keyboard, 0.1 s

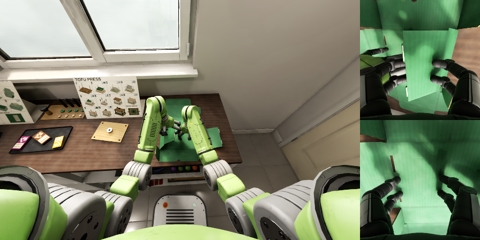R 53 752 410, 0 100 1, -100 0 -2, 80, tips 18 -48 146, 18 48 146, -18 48 147, -18 -48 147. L -53 675 399, 24 97 0, -97 24 -1, 43, tips 18 29 130, 18 -30 131, -18 -30 131, -18 29 130. Base. Head 0 54. Camera 770, 0 81 59, 100 0 0

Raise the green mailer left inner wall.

R> ring 0 1 0 L> a13 r13 j1
